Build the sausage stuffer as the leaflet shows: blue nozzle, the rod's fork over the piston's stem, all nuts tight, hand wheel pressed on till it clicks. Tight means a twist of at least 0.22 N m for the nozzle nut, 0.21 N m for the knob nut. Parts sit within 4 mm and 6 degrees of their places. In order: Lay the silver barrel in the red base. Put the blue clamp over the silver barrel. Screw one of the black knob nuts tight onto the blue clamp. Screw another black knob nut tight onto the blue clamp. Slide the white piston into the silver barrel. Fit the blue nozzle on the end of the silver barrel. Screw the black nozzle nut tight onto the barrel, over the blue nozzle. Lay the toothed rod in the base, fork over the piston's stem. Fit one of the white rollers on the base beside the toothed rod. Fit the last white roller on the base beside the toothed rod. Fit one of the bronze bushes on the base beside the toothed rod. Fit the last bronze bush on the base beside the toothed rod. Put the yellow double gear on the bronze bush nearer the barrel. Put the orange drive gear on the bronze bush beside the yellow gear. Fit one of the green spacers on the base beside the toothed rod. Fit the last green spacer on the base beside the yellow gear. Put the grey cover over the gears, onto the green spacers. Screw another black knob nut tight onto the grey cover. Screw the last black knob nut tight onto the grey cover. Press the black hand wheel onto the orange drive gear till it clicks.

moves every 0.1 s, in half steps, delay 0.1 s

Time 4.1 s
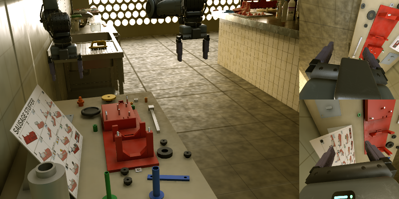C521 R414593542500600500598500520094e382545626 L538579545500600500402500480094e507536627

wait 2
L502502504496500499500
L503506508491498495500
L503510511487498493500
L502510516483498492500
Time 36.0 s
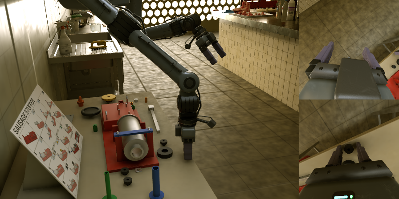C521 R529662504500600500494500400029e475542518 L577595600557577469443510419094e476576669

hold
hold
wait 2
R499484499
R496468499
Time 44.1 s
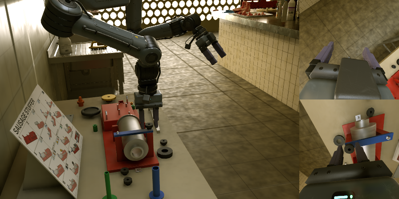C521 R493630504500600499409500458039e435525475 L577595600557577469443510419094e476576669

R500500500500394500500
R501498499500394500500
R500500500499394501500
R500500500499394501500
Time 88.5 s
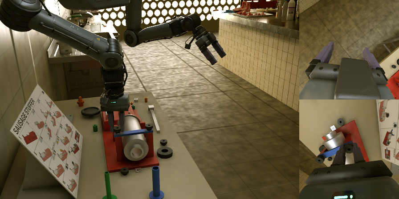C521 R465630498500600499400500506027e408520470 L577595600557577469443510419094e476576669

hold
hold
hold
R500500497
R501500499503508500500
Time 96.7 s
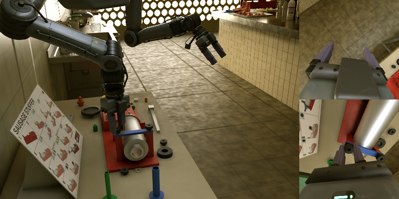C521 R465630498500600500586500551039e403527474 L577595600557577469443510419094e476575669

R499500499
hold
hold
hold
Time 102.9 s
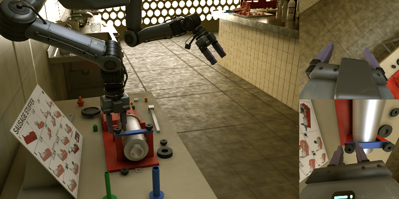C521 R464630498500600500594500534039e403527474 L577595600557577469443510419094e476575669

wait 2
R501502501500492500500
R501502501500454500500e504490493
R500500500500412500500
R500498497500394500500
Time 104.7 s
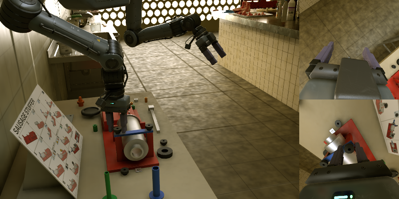C521 R464631498500600500400500493039e408520470 L577595600557577469443510419094e476576669

R501500499500390500500e510488495
R499500499500390500500
R501500499499390499500
R500500500499390499500
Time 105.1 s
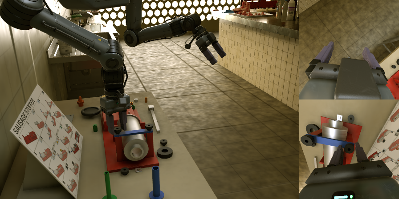C521 R465631498500600500439500421039e410518470 L577595600557577469443510419094e476575669

R499500501500392500500e513486495
R500500500500392500500
R501500499500390500477
R500500500500390500500
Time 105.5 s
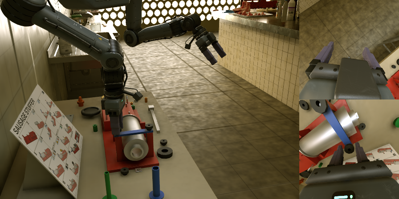C521 R465631498500600500517500402039e413516469 L577595600557577469443510419094e476575669

R500500500500398500500
R500500500500438500500
R500500500500488500500
R500500500500544500500
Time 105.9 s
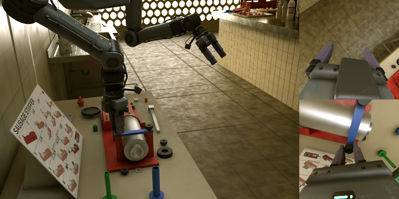C521 R465631498500600500560500420027e414515469 L577595600557577469443510419094e476575669

R500500500500588500500e496506502
R500500500500606500500
R500500500500610500500
R499500501500610500500
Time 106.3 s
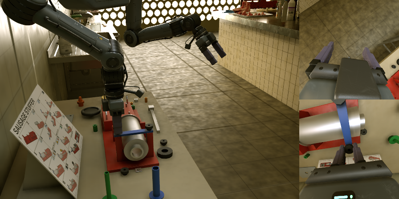C521 R465631498500600500489500401027e412517469 L577595600557577469443510419094e476576669

R499500501500610500500
R499500501500610500500e493506502
R499500501500610500500
R499500501501610501500
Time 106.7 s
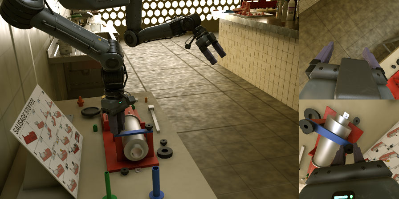C521 R465631498500600500419500442027e410519470 L577595599557577469443510419094e476576669

R500500503501608499500
R500498503501608499500
R500498503501610499500e494506503
R500498503501610499500
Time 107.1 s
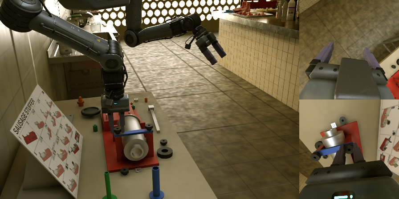C521 R465631498500600499401500511027e408521471 L577595600557577469443510419094e476576669

R500498503501610499500
R501498501501610499500
R501498501501608499500
R501498501501608499500e494504503
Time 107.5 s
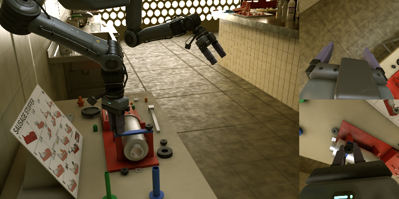C521 R464631498500600500450500587027e406523472 L577595600557577469443510419094e476576668

R501498501501610499500
R501498501501610499500
R501498501501610499500
R501498501501608499500
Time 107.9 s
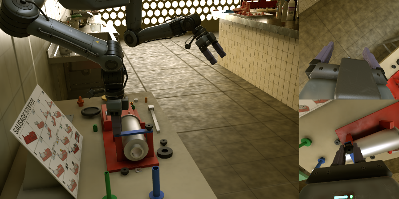C521 R464631498500600500531500595027e405525473 L577595600557577469443510419094e476576669

R501498501501608499512e494504503
R501498501500610500500
R500498500500602500500
R500498500500564500500
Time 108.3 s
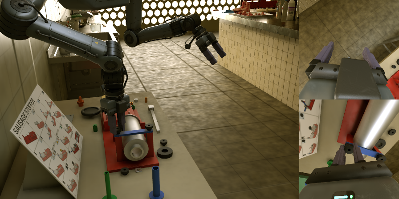C521 R465631498500600500586500551037e404527474 L577595600557577469443510419094e476576669

hold
hold
hold
hold
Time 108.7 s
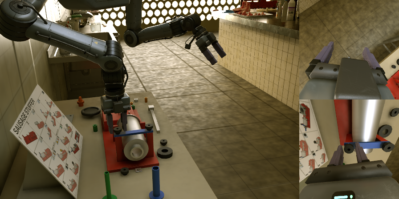C521 R465631498500600500594500534039e403527474 L577595600557577469443510419094e476576669

hold
R499502499
R499502499500492497500
R500502500499454499500
R499500501500414500500
R501500501500394500500e508488494
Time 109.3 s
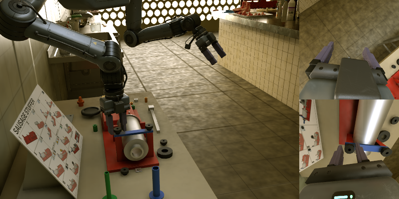C521 R465631498501600500577499564039e403527474 L577595600557577469443510419094e476576669

R499500499500390500500
R501500499500390500500
R500500500499390501500
R500500500499392499500
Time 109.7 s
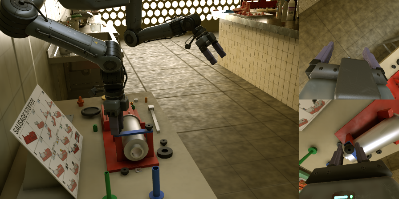C521 R465631498500600500493500600039e405525472 L577595600557577469443510419094e476576669

R500500500500392500500e510486493
R500500500500390500500
R503498500499390499500
R497500500497390500500
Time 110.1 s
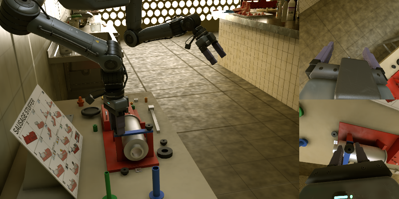C521 R465631498501600500421501562039e407522471 L577595600557577469443510419094e476576669

R500500500499390501500
R500500500500392500500e513488495
R500500500500392500500
R499500499500390500500
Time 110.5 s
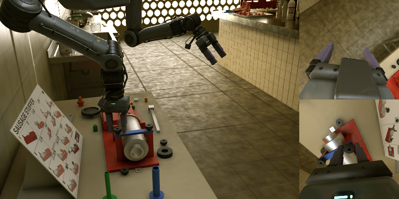C521 R464631498500600500400500494039e409520470 L577595600557577469443510419094e476576669

R500500500500390500500
R500500500499392499500
R500500500500392500500
R500500500500390500500e515486495
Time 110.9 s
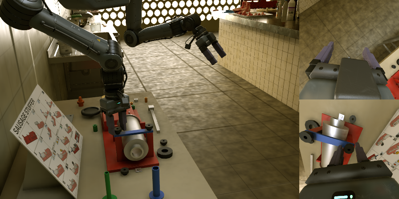C521 R464631498500600500438500422039e410518470 L577595600557577469443510419094e476576669

R501500499499390499500
R500500500499390499500
R499500501499390501477
R500500500500392500500
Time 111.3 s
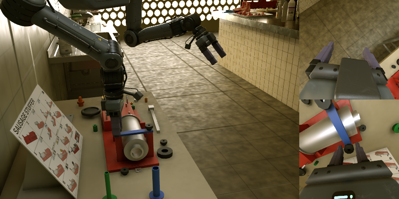C521 R464631498500600500527500404039e413516469 L577595600557577469443510419094e476576669

R500500500500400500500
R499500499500438500500
R501498501500486500500
R501498501500544500500e503500500
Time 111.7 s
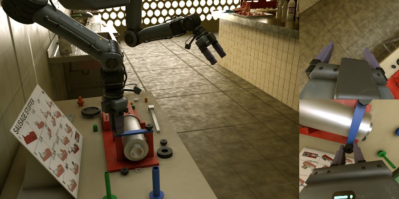C521 R464631498501600500559500419027e413515469 L577595600557577469443510419094e476576669

R501498501500588500500
R501498501500606500500
R501498501500610500500
R501498501501612499500
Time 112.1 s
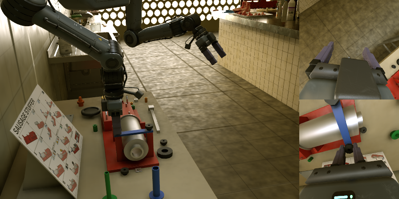C521 R464631498500600500479500402027e412517469 L577595600557577469443510419094e476576668

R500498500501610499500e492506503
R501498499501608499500
R501498499501610499500
R501498499501610499500
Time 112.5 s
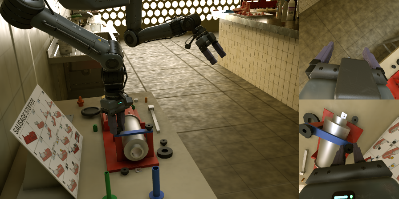C521 R464631498500600500419500442027e410519470 L577595600557577469443510419094e476576669

R501498499501610499500
R501498499501610499500
R499498499501610499500e490502502
R499498499501610499500
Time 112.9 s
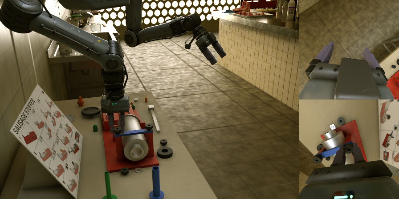C521 R465631498500600500402500521027e408521471 L577594600557577469443510419094e476576669

R499498499501610499500
R499498499501610499500
R499498499500610500500
R499498499500608500500
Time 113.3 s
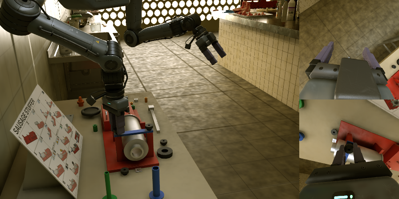C521 R465631498500600500451500587027e406523472 L577595600557577469443510419094e476576669

R497498500500608500500e493504502
R497498500500610500500
R497498500500610500500
R497498500501610499500
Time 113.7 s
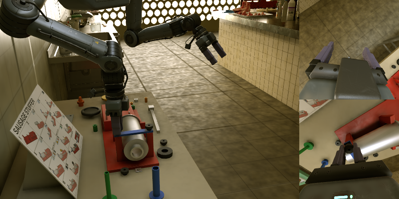C521 R465631498500600500532500595027e405525473 L577595600557577469443510419094e476576669

R497498500501608499512
R499498501501608499500e494502503
R499498501501602499500
R499498501501564499500
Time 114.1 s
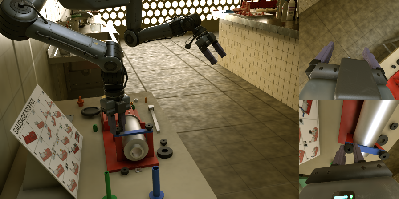C521 R465631498500600499591500542027e404527474 L577594599557577469443510419094e476575669

hold
hold
hold
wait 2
R499498501501500501500
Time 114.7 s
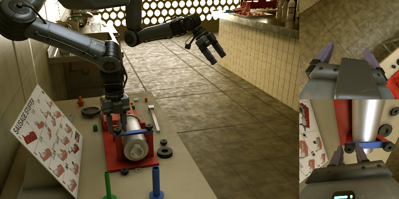C521 R464631498501600500594499533039e403527474 L577595600557577469443510419094e476575669

R500498503501492501500
R501500501500454500500
R500500500500412500500
R500500500500394500500
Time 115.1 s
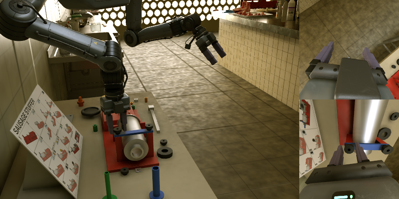C521 R464631498500600500577500564039e403526474 L577595600557577469443510419094e476575669

R501500499500392500500
R500500500500390500500e513488493
R500500500500390500500
R500498500500392500500
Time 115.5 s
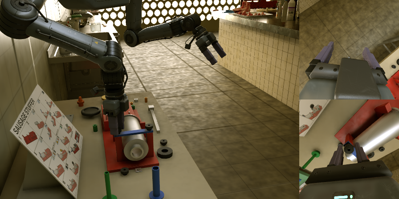C521 R465631498500600500504500600039e405524472 L577595600557577469443510419094e476576669

R499500501500392500500
R500500500500390500500
R500500500500390500500e511488494
R501500499500390500500
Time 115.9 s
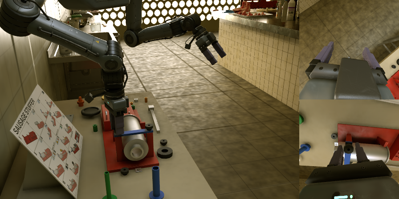C521 R464631498500600500437499577039e407522471 L577595600557577469443510419094e476576669

R500500500500390500500
R500500500500392500500
R500500500501392499500
R500500500501390499500e510486495
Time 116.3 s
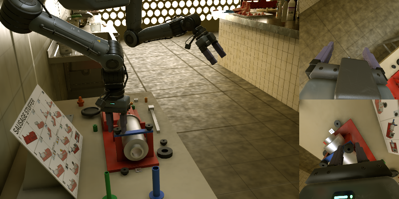C521 R465631498499600500400499505039e409521471 L577595600557577469443510419094e476576669

R499500499500390500500
R501500499499390499500
R500500500500390500500
R499498501500390500500
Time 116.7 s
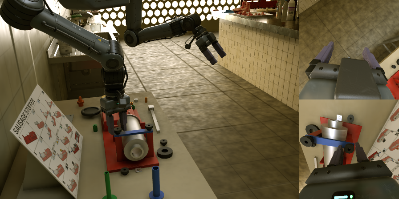C521 R465631498500600500430500429039e411518470 L577595600557577469443510419094e476576669

R500500500500392500500e508486494
R500500500500392500500
R501500499500390500477
R500500500500390500500
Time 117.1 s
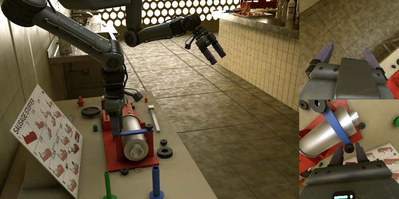C521 R465631498500600500517500401039e413516469 L577595600557577469443510419094e476576669

R500500500501400499500e511486497
R500500500501438499500
hold
hold
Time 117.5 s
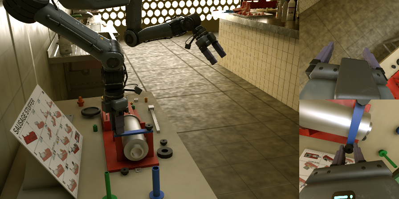C521 R465631498500600500561500420027e414514468 L577595599557577469443510419094e476575669

hold
R499500501500546500500
R499500501500592500500
R499500501501608501500
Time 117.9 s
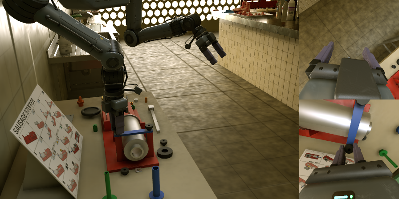C521 R465631498500600500530500405027e413515469 L577595599557577469443510419094e476575669

R499500501501610501500
R499500501501610501500
R499500501501604501500e496506502
R499500501501578501500
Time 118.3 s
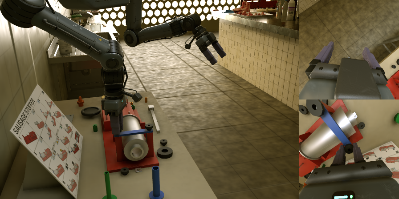C521 R465631498500600500459500409027e411518470 L577595600557577469443510419094e476575669

R499500501501552501500
R499500501501538501500
R499498501501536501500
R499498501501536501500
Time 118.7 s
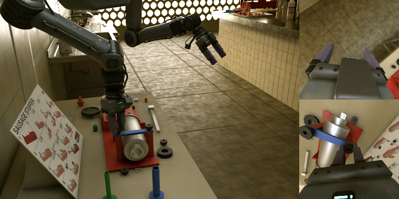C521 R465631498500600500424500435027e410519470 L577595600557577469443510419094e476576669

R499498501501540501500
R499498501500566500500
R500498503500596500500
R500498503500608500500e494506503
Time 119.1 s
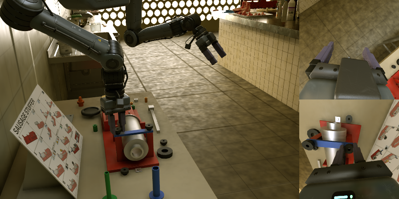C521 R465631498500600500402500481027e409520471 L577595599557577469443510419094e476576669

R500498503501604499500
R500498503501578499500
R500498503500550500500
R500498503500538500500
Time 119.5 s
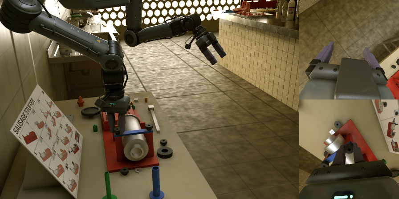C521 R465631498500600500407500537027e408522471 L577595599557577469443510419094e476575669

R500498503501536499500
R500498503501536499500
R500498503500536500500
R500498503500536500500
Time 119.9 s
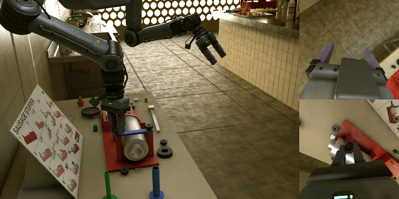C521 R464631498500600500421500561027e407523472 L577595599557577469443510419094e476575669

R500498503500536500500
R500498503500536500500e501498499
R500498503500534500500
R500498503500534500500
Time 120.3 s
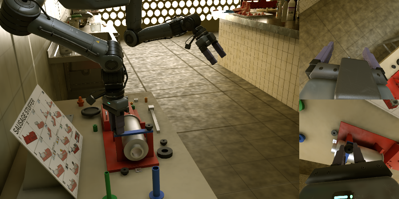C521 R464631498500600500444500583027e407523472 L577595599557577469443510419094e476575669

R500498503500540500500
R500498503500568500500
R500498503500590500500
R500498503500576500500
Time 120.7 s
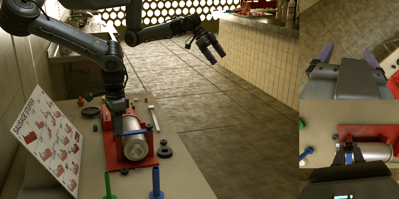C521 R464631498500600500490500599027e406524472 L577595599557577469443510419094e476575669

R501498501500550500500
R501498501501538499500
R501498501501536499500e499496499
R501498501500536500500
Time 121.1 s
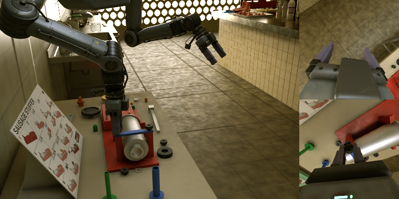C521 R464631498500600500523500597027e405525473 L577595600557577469443510419094e476575669

R501498501500542500500
R500500500500490500500
hold
hold
